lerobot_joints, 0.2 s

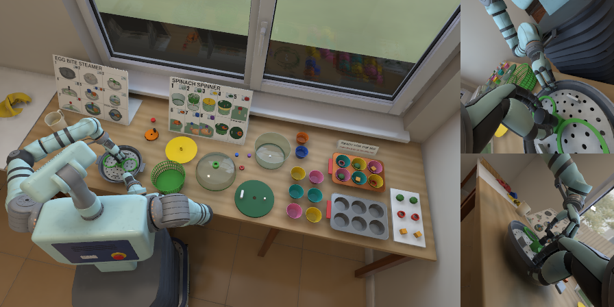R joints 21 23 -63 124 -4 -77 75, 356 32 39, 37 20 -91, 81 41 42, 3, tips 13 33 104, 17 47 104, 4 49 104. L joints 68 46 -63 92 132 -85 -44, 445 78 99, 0 1 -100, 50 86 1, 36, tips 13 -14 104, 18 -63 105, 3 -62 105. Torso joints 227. Base. Camera -298 -378 1354, 51 -6 -86, -6 -100 3
{"right_j1.pos": 20.7, "right_j2.pos": 22.7, "right_j3.pos": -63.4, "right_j4.pos": 123.7, "right_j5.pos": -3.9, "right_j6.pos": -77.4, "right_j7.pos": 74.7, "right_grip.pos": 3, "right_thumb_x.pos": 13.0, "right_thumb_y.pos": 32.9, "right_thumb_z.pos": 103.6, "right_index_x.pos": 17.1, "right_index_y.pos": 47.2, "right_index_z.pos": 104.2, "right_middle_x.pos": 3.9, "right_middle_y.pos": 48.9, "right_middle_z.pos": 104.5, "left_j1.pos": 68.1, "left_j2.pos": 45.6, "left_j3.pos": -62.8, "left_j4.pos": 91.8, "left_j5.pos": 131.5, "left_j6.pos": -85.3, "left_j7.pos": -44.3, "left_grip.pos": 45, "left_thumb_x.pos": 12.6, "left_thumb_y.pos": -14.0, "left_thumb_z.pos": 104.4, "left_index_x.pos": 17.7, "left_index_y.pos": -62.9, "left_index_z.pos": 105.0, "left_middle_x.pos": 2.5, "left_middle_y.pos": -62.4, "left_middle_z.pos": 104.8, "t1.pos": 226.8, "forward.pos": 0.0, "left.pos": 0.0, "turn_left.pos": 0.0}

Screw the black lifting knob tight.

{"right_j1.pos": 20.6, "right_j2.pos": 22.6, "right_j3.pos": -63.3, "right_j4.pos": 123.8, "right_j5.pos": -3.8, "right_j6.pos": -77.6, "right_j7.pos": 74.6, "right_grip.pos": 0, "right_thumb_x.pos": 17.3, "right_thumb_y.pos": 54.5, "right_thumb_z.pos": 92.9, "right_index_x.pos": 16.6, "right_index_y.pos": 33.5, "right_index_z.pos": 98.1, "right_middle_x.pos": 4.0, "right_middle_y.pos": 44.3, "right_middle_z.pos": 102.4, "left_j1.pos": 64.3, "left_j2.pos": 53.1, "left_j3.pos": -63.1, "left_j4.pos": 105.0, "left_j5.pos": 109.6, "left_j6.pos": -63.9, "left_j7.pos": -17.2, "left_grip.pos": 47, "left_thumb_x.pos": 12.7, "left_thumb_y.pos": -13.8, "left_thumb_z.pos": 104.4, "left_index_x.pos": 17.7, "left_index_y.pos": -63.5, "left_index_z.pos": 104.9, "left_middle_x.pos": 3.5, "left_middle_y.pos": -64.0, "left_middle_z.pos": 104.8, "t1.pos": 226.9, "forward.pos": 0.0, "left.pos": -0.1, "turn_left.pos": 0.0}
